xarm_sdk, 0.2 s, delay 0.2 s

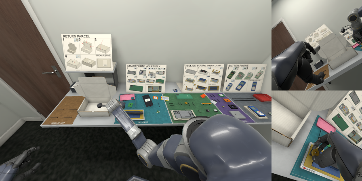R 566 -151 57, -1 0 -100, 84 -54 -1, 13, tips 11 32 123, 25 60 125, 3 60 125, -10 43 56, -22 42 51. L 430 281 173, 64 -51 -57, -45 35 -82, 42, tips 15 -8 118, 15 -86 119, 7 -44 74, -10 -40 66, -21 -39 60. Base. Head -30 40. Camera 107 -41 664, 66 -38 -64, -50 -87 0
right.set_servo_cartesian([566.3, -150.6, 57.2, -179.6, 0.1, 57.1])
right.set_gripper_position(118)
right.move_thumb(11.2, 32.0, 123.3)
right.move_index(25.2, 60.5, 124.8)
right.move_middle(3.0, 60.3, 125.2)
right.move_ring(-9.8, 42.7, 55.9)
right.move_little(-21.9, 41.7, 50.8)
left.set_servo_cartesian([430.5, 280.5, 173.1, -125.0, -0.1, -128.0])
left.set_gripper_position(373)
left.move_thumb(15.3, -7.6, 117.9)
left.move_index(14.8, -86.0, 118.8)
left.move_middle(6.6, -43.6, 73.9)
left.move_ring(-10.0, -40.3, 66.0)
left.move_little(-21.4, -38.9, 59.7)
base.move(0.0, 0.0, 0.0)
head.move(-30.0, 40.1)

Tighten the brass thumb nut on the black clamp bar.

right.set_servo_cartesian([566.8, -151.7, 57.8, -180.2, 0.1, 40.8])
right.set_gripper_position(0)
right.move_thumb(18.8, 65.3, 107.7)
right.move_index(21.2, 44.3, 118.1)
right.move_middle(4.7, 43.0, 116.6)
right.move_ring(-10.7, 42.3, 56.1)
right.move_little(-21.5, 41.7, 50.8)
left.set_servo_cartesian([430.8, 280.6, 173.0, -125.1, -0.1, -128.0])
left.set_gripper_position(375)
left.move_thumb(15.2, -7.6, 117.9)
left.move_index(14.8, -86.2, 118.8)
left.move_middle(6.6, -43.2, 73.5)
left.move_ring(-10.0, -40.4, 66.0)
left.move_little(-21.2, -39.4, 59.3)
head.move(-29.9, 40.1)
